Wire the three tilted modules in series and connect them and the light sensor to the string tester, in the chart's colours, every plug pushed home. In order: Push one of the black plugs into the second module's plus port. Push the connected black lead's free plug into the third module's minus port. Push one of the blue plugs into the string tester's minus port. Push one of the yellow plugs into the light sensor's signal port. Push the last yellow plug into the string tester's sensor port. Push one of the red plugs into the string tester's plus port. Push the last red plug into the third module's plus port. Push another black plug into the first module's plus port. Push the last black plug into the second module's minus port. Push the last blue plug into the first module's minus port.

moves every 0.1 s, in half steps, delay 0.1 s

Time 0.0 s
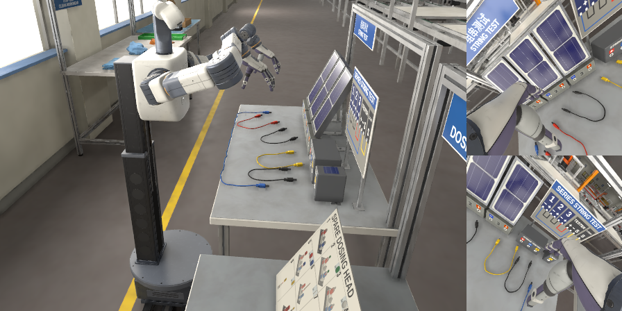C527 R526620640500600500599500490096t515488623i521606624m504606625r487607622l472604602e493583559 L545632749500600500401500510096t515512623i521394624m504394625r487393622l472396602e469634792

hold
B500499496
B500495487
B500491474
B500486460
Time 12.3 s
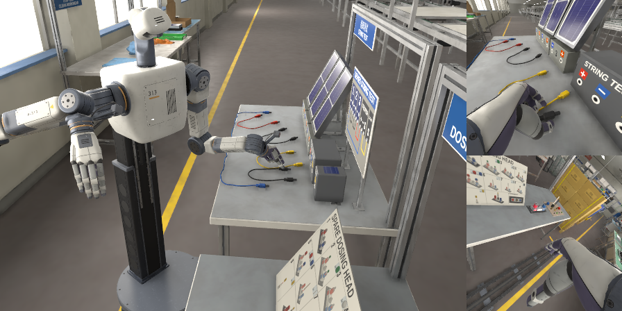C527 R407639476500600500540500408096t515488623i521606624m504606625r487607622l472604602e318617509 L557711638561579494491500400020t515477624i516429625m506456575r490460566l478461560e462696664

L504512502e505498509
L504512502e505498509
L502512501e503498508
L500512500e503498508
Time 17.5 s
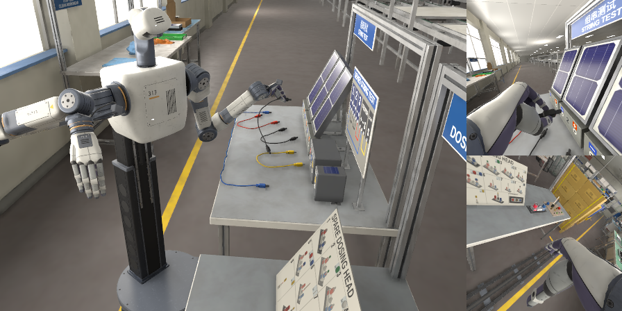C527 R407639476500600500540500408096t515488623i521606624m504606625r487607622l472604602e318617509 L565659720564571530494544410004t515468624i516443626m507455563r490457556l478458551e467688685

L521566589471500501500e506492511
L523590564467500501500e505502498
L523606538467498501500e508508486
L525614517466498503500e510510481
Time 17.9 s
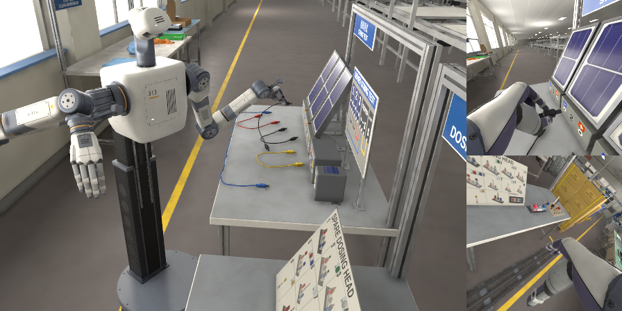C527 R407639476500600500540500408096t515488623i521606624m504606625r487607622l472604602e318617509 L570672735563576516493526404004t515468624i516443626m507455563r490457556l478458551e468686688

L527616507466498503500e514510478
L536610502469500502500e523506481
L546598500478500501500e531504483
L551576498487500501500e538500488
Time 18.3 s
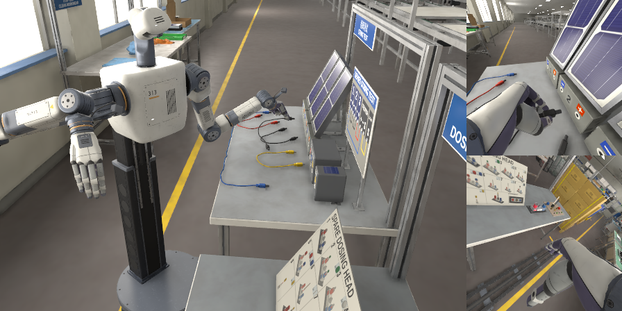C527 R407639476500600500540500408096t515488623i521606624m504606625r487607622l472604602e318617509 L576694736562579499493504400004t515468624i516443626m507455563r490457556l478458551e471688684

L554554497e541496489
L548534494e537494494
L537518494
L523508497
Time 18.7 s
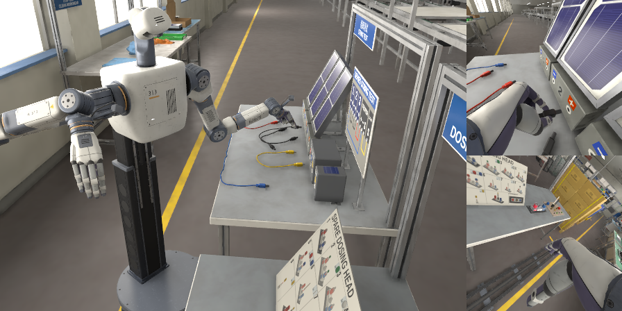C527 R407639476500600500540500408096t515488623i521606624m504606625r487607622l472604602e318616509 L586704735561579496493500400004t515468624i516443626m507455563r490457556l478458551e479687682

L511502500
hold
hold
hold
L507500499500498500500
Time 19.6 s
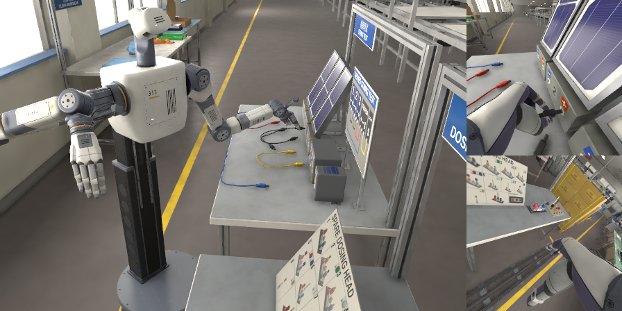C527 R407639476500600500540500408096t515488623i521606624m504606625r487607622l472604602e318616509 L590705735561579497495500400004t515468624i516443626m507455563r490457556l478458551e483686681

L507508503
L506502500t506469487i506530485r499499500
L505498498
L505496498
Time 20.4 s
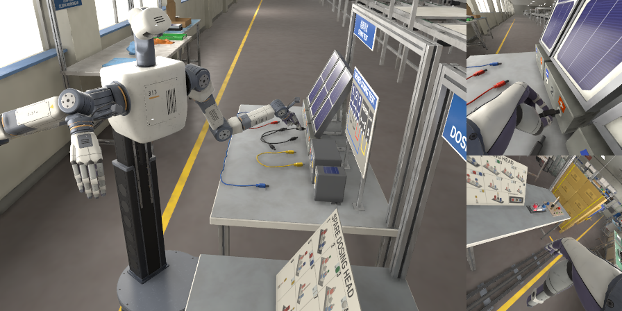C527 R407639476500600500540500408096t515488623i521606624m504606625r487607622l472604602e318616509 L592706735561579497495500400004t515468624i516443626m507455563r490457556l478458551e485686681

L507500494t505468486i506531484
L511502489
L516502487
L516502487
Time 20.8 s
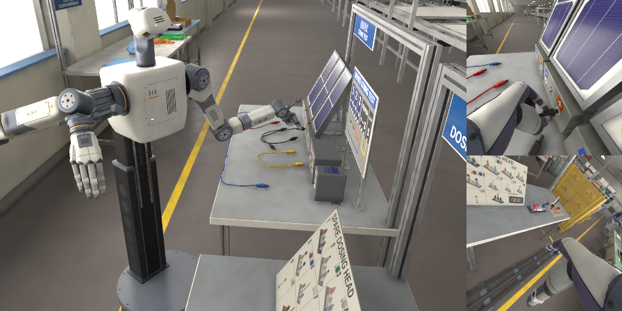C527 R407639476500600500540500408096t515488623i521606624m504606625r487607622l472604602e318616509 L593706734561579497495500400003t516467624i516443626m507455563r490457556l478458551e486686680

L516500487i506533483
L519500486
L520502484t505471487i507534482
L521502485
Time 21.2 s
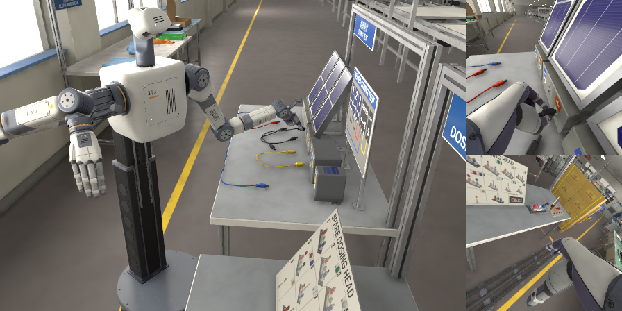C527 R407638476500600500540500408096t515488623i521606624m504606625r487607622l472604602e319616509 L594706734561579498496501400003t515465624i516441626m507455563r490457556l478458551e488686680

Lt504471487
hold
hold
hold
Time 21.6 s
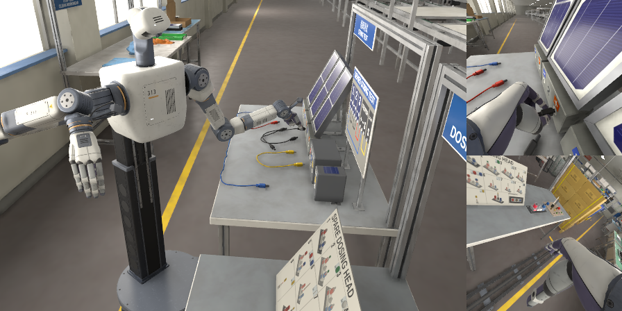C527 R407638476500600500540500408096t515488623i521606624m504606625r487607622l472604602e318616509 L595706734561579498496501400002t513463623i515439627m507455563r490457556l478458551e488685679

hold
L523506488
L528508490
L528508490
L520506489
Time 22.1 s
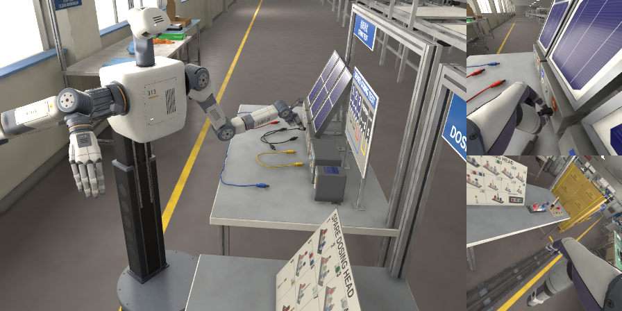C527 R407638476500600500540500408096t515488623i521606624m504606625r487607622l472604602e318616509 L596706734561579498496501400001t511462623i515438627m507455563r490457556l478458551e490685679

hold
hold
hold
L509504495
L500502500
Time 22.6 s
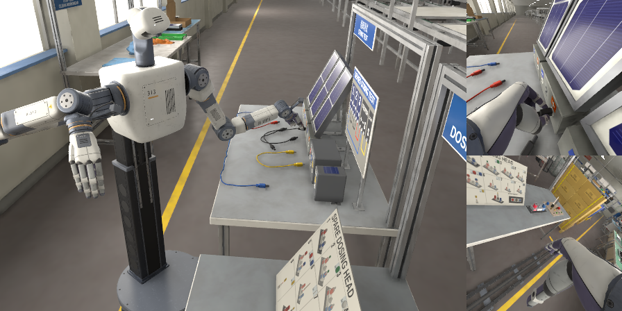C527 R406638476500600500540500408096t515488623i521606624m504606625r487607622l472604602e318616509 L596706734561579498496501400001t511462622i515438627m507455563r490457556l478458551e490685679

L497502503
L494500504
hold
L497500503
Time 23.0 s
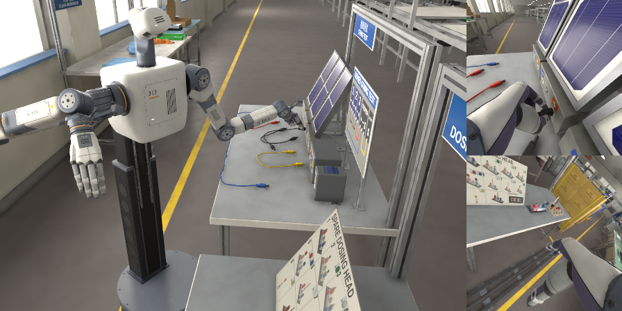C527 R407639476500600500539500408096t515488623i521606624m504606625r487607622l472604602e318616509 L596706734561579497495501400002t513463623i515439627m507455563r490457556l478458551e488685680

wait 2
Lt505472487i507535482
L495500502t502485495i503519494
L493500501t500499500i499500500
Lt500502500i500498500
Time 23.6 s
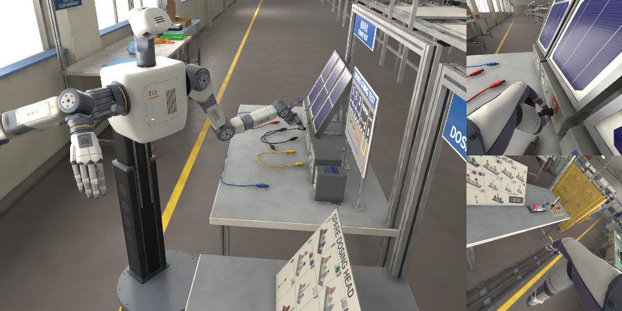C527 R407639476500600500540500408096t515488623i521606624m504606625r487607622l472604602e318616509 L595706734562579497495500400002t513464623i516440627m507455563r490457556l478458551e488685680

L493498501t500504500i500496500
L490494502t500510500i499490499m500500502r500501502l500501501
L489484500t501519500i499484498m500499504r500502506l501502505
L482474497t502513500i500488498m500501504r500501504l500501504e485502509
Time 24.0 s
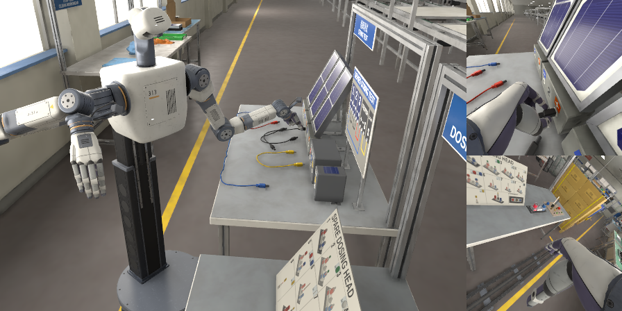C527 R407639476500600500540500408096t515488623i521606624m504606625r487607622l472604602e318616509 L594705735561579497495500400010t513469624i515435627m507455563r490457556l478458551e487685680

L473464493i500494499m500502507r500503504l501502504e476504510
L462464488500504500500t501500500m500502507r500502504l500501504
L454468481500512500500i500501500r500501505l501501504
L450476475500524500500m500500503l500499503
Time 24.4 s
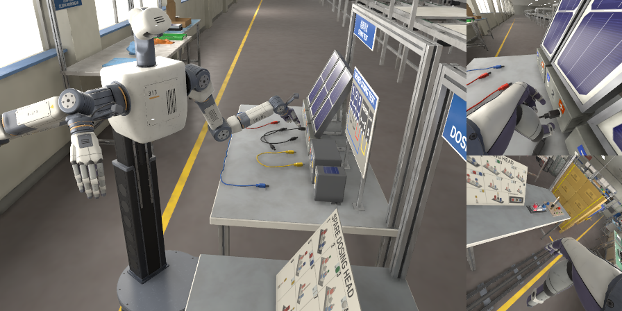C527 R407639476500600500540500408096t515488623i521606624m504606625r487607622l472604602e318616509 L589699733562579497494501400028t515482624i515424625m507457571r490460562l478461556e483686681

L451482473500532500500l501500502
L450488470500538500500
L450494468499540502500
L451498466498542499500
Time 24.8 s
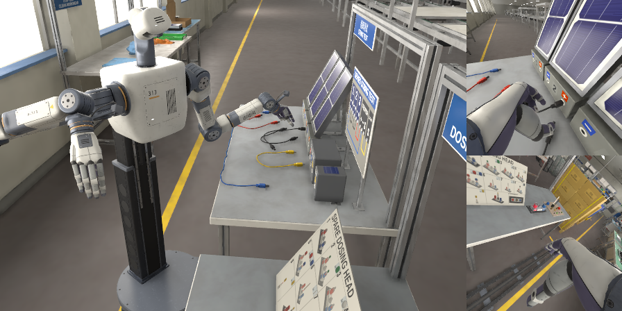C527 R407639476500600500540500408096t515488623i521606624m504606625r487607622l472604602e318616509 L579696728560579486475501403026t515482624i515424625m507457574r490460566l479461560e470687685

L451500466498540499500
L451502466498540499500
L452502465500540500500e429472535
L452504465500540500500
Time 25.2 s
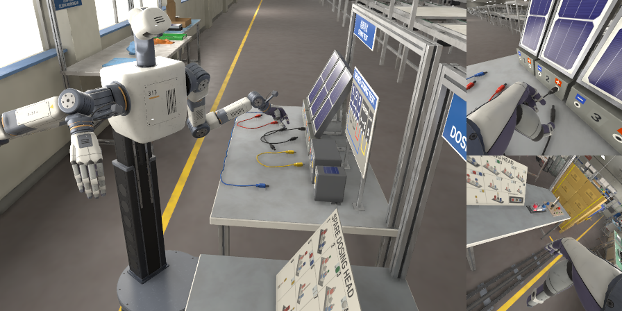C527 R407639476500600500540500408096t515488623i521606624m504606625r487607622l472604602e318616509 L569695720553579470450500413026t515482624i515424625m507457574r490460566l479461560e455685690

L452504465500540500500
L454506465498540499500
L455508463498540499500
L455512463499540502500
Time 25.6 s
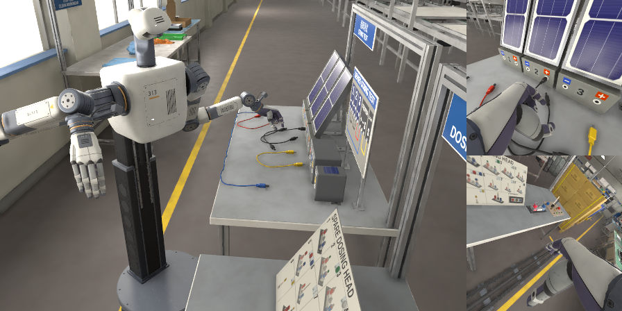C527 R407639476500600500540500408096t515488623i521606624m504606625r487607622l472604602e318617509 L560696713543579457429501430026t515482624i515424625m507457574r490460566l479461560e443679696

L454516465499540502500
L459522470498538499500
L464532472498534499500
L474536478500524500500
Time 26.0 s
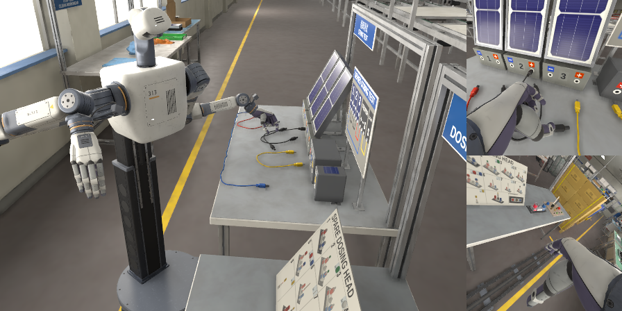C527 R407639476500600500540500408096t515488623i521606624m504606625r487607622l472604602e318617509 L550699706530579447413500451026t515482624i515424625m507457574r490460566l479461560e435673700

L486532487500512500500
L495522496500504500500
hold
L500504500
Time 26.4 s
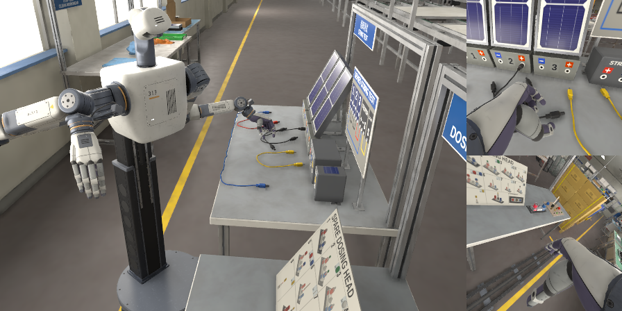C527 R407639476500600500540500408096t515488623i521606624m504606625r487607622l472604602e318617509 L546705703524579444408500461026t515482624i515424625m507457574r490460566l479461560e433673699

hold
hold
L509506493500504500500t500496500i500504500
L517514485500510500500
L524524480500512500500t500496500
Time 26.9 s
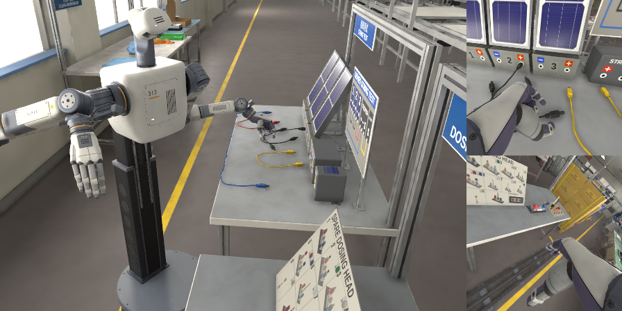C527 R407639476500600500540500408096t515488623i521606624m504606625r487607622l472604602e318617509 L547706702523579443407500463024t515480624i515426625m507457574r490460566l479461560e434673699

L521530481500512500500t500497500i500504500
L518534484500508500500t500497500
L511532489500506500500t500497500i500504500
L504526495t500497500i500504500
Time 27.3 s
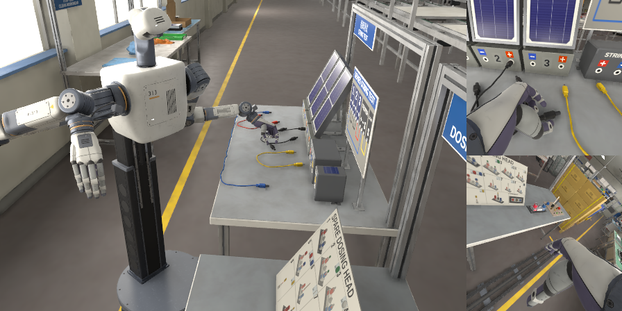C527 R407639476500600500540500408096t515488623i521606624m504606625r487607622l472604602e318617509 L551712698519579442405500469018t515476624i515430625m507457574r490460566l479461560e439675699

L501520498t500497500
Lt500497500i500504500
L500504500t500502500i500504500
hold
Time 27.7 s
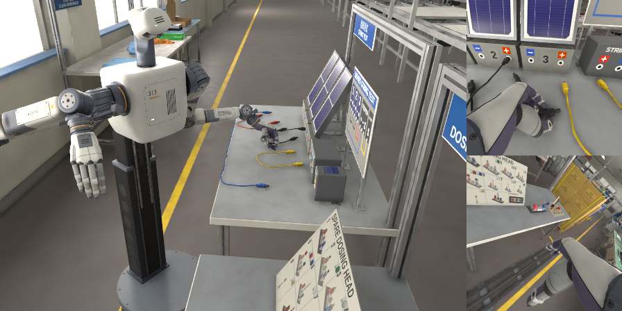C527 R407639476500600500540500408096t515488623i521606624m504606625r487607622l472604602e318617509 L551715698519579441405500470013t515473624i515434625m507457574r490460566l479461560e440676698

Li500504500
Li500504500
Li500504500
Li500504500
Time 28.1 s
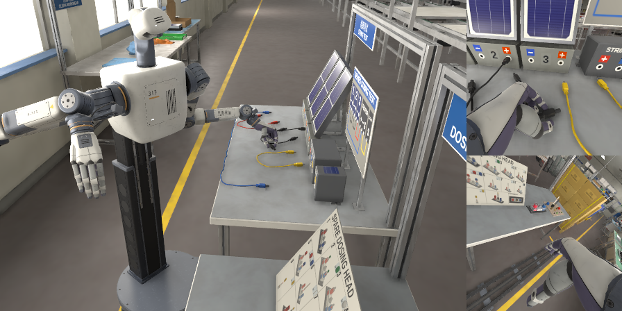C527 R407639476500600500540500408096t515488623i521606624m504606625r487607622l472604602e318617509 L551715698519579441405500470013t515476624i515439625m507457574r490460566l479461560e440676698

Li500504500
Li500504500
Li500505500
Li501505500
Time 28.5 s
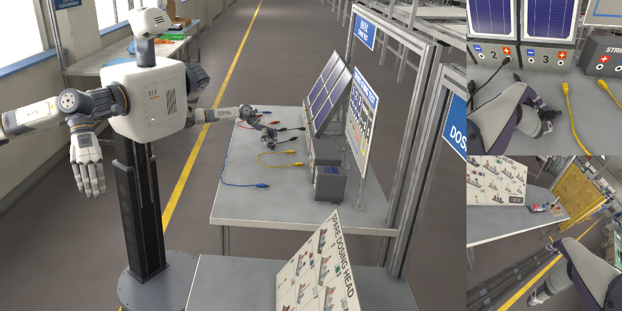C527 R407639476500600500540500408096t515488623i521606624m504606625r487607622l472604602e318617509 L551715698519579441405500470011t515476624i516443626m507457574r490460566l479461560e440676698

Li501505500
Lt501495500i501504499
Lt501482496i502515493m500500498r500500498l500499498
Lt503471491i505524487m500500497r500500497l500500497
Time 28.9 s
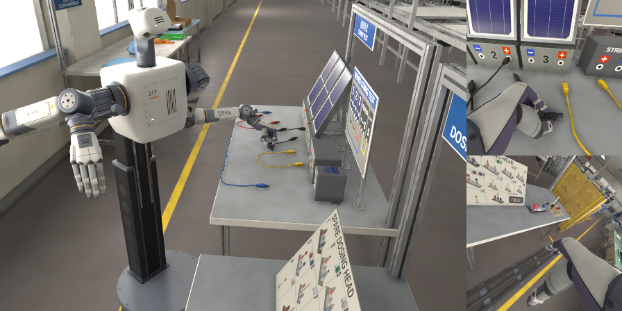C527 R407639476500600500540500408096t515488623i521606624m504606625r487607622l472604602e318617509 L551715698519579441405500470009t515475624i517448626m507457574r490460566l479461560e440676698

Lt503469489i506528484m500500497l501500497
Lt504468488i506528484m500500497r500500497l501500497
Lm500500497r500500497
Lm500500497l500500498
Lm500500497r500500497l500500498
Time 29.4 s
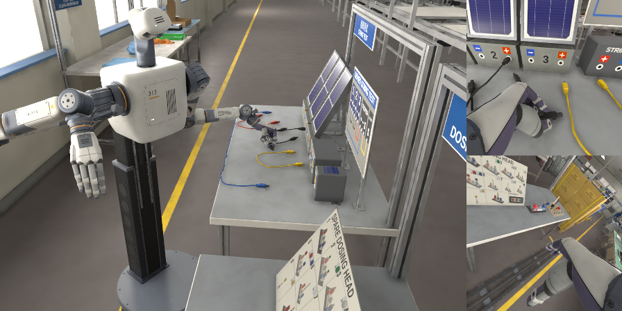C527 R407639476500600500540500408096t515488623i521606624m504606625r487607622l472604602e318617509 L551715698519579441405500470006t515473624i517448625m507457569r490460561l479461555e440676698

hold
L499490502m500500497r500499497l500499498
L498478504
L500466506
L500460506500498500500m500499498r500499498l500499499
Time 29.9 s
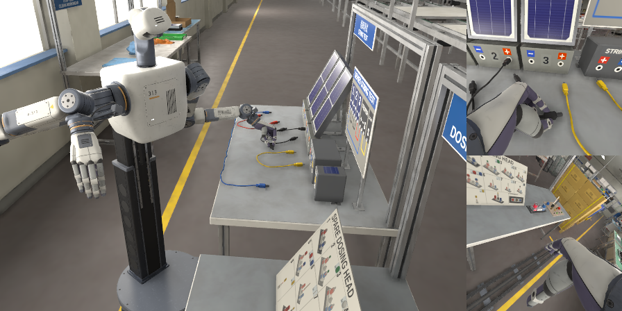C527 R407639476500600500540500408096t515488623i521606624m504606625r487607622l472604602e318617509 L551714698518579441405500470006t514473624i517448625m507457565r490459558l479460553e440676699

L501456507500492500500
L502456510500484500500
L504456510500474500500
L505458513500466500500i506528485m500499499r500498499l500499499
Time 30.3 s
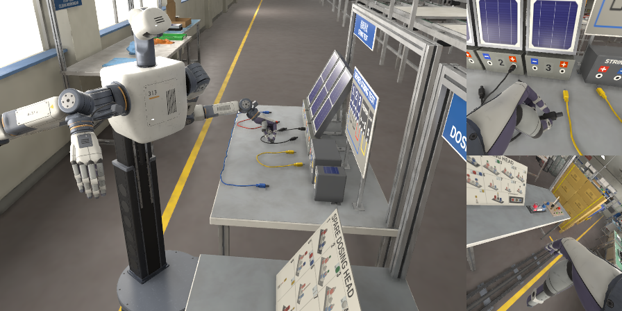C527 R407639476500600500540500408096t515488623i521606624m504606625r487607622l472604602e318617509 L552705700522579442406500465006t513473624i517449625m507456563r490458556l478459552e438674701

L509462515500462500500
L514464519500460500500
L520472519500460500500
L525478523500460500500t508469488
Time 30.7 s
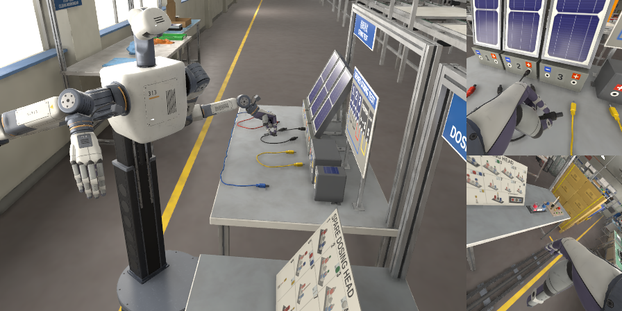C527 R407639476500600500540500408096t515488623i521606624m504606625r487607622l472604602e318617509 L554698703535579449417500444006t512473624i517449625m507455563r490457556l478458551e437675698

L530488526500460500500
L532494527500460500500
L534502523500460500500
L535504521500462500500
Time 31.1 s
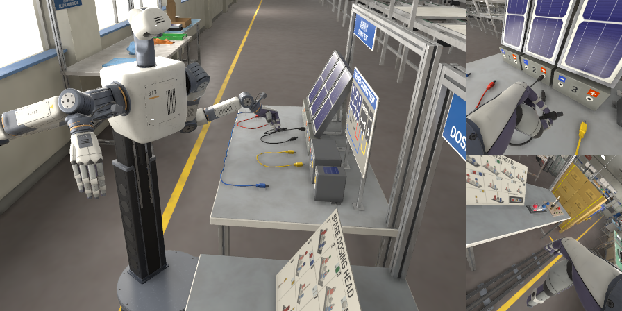C527 R407639476500600500540500408096t515488623i521606624m504606625r487607622l472604602e318617509 L560695708547579460436500424006t513473624i517448625m507455563r490457556l478458551e443682692

L535508519500462500500
L538510518500460500500
L539512514502460501500
L539514510502460501500
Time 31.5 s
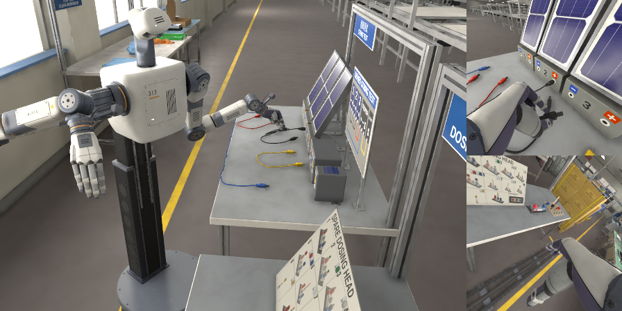C527 R407639476500600500540500408096t515488623i521606624m504606625r487607622l472604602e318617509 L567696713556579474458500409006t514473624i517448625m507455563r490457556l478458551e453688684

L540516504502460501500
L539520499500462500500
L539520495500468500500
L539522495502478501500e547504470
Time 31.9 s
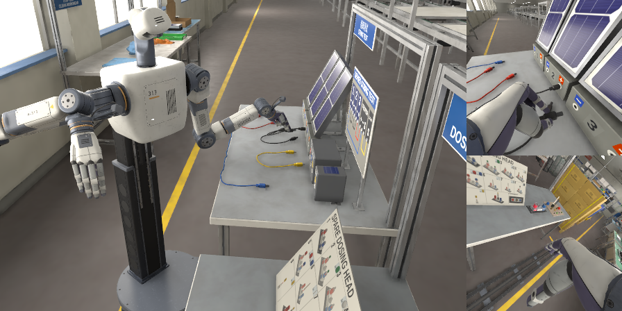C527 R407639476500600500540500408096t515488623i521606624m504606625r487607622l472604602e318617509 L575699715561579489483500401006t514473624i517448625m507455563r490457556l478458551e467693673

L539522495502488501500
L538520497
L532514496
L525508497
